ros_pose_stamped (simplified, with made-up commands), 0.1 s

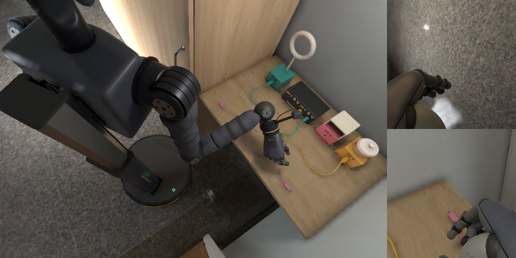R 191 -630 909, 15 -67 -73, -98 -21 0, 14, tips 15 26 124, 15 67 126, 7 44 74, -10 40 66, -21 39 60. L 118 276 640, -63 11 -77, -56 -76 35, 96, tips 15 12 123, 21 -106 124, 4 -106 125, -13 -107 122, -28 -104 102. Base. Camera -152 -387 1648, 36 18 -92, 44 -90 0
right_pose: {position: {x: 0.1913, y: -0.6295, z: 0.9094}, orientation: {x: 0.722, y: -0.585, z: 0.288, w: 0.231}}
right_gripper: {position: 0.0142}
right_thumb: {thumb_x: 0.0147, thumb_y: 0.0263, thumb_z: 0.1242}
right_index: {index_x: 0.0149, index_y: 0.0674, index_z: 0.1256}
right_middle: {middle_x: 0.0065, middle_y: 0.0436, middle_z: 0.0745}
right_ring: {ring_x: -0.0095, ring_y: 0.0397, ring_z: 0.0656}
right_little: {little_x: -0.0215, little_y: 0.0391, little_z: 0.0597}
left_pose: {position: {x: 0.1182, y: 0.2760, z: 0.6399}, orientation: {x: 0.877, y: -0.343, z: -0.330, w: 0.068}}
left_gripper: {position: 0.0960}
left_thumb: {thumb_x: 0.0151, thumb_y: 0.0120, thumb_z: 0.1231}
left_index: {index_x: 0.0211, index_y: -0.1057, index_z: 0.1242}
left_middle: {middle_x: 0.0040, middle_y: -0.1062, middle_z: 0.1253}
left_ring: {ring_x: -0.0125, ring_y: -0.1069, ring_z: 0.1215}
left_little: {little_x: -0.0281, little_y: -0.1044, little_z: 0.1022}
base: {forward: 0.0000, left: 0.0000, turn_left: 0.000}

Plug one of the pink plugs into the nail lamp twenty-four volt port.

right_pose: {position: {x: 0.1371, y: -0.6369, z: 0.9043}, orientation: {x: 0.663, y: -0.650, z: 0.263, w: 0.261}}
right_thumb: {thumb_x: 0.0145, thumb_y: 0.0263, thumb_z: 0.1242}
right_index: {index_x: 0.0147, index_y: 0.0674, index_z: 0.1251}
right_middle: {middle_x: 0.0064, middle_y: 0.0431, middle_z: 0.0741}
right_ring: {ring_x: -0.0095, ring_y: 0.0400, ring_z: 0.0648}
right_little: {little_x: -0.0217, little_y: 0.0396, little_z: 0.0593}
left_pose: {position: {x: 0.1184, y: 0.2759, z: 0.6399}, orientation: {x: 0.877, y: -0.343, z: -0.330, w: 0.068}}
